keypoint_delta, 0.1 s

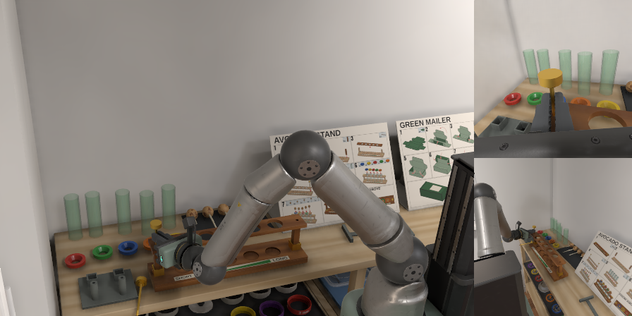R -176 839 1203, -63 16 76, 77 1 63, 5. Base. Camera 985, 1 45 89, 100 -3 0

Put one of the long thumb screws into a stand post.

R501508500503499503495499497 B500500500
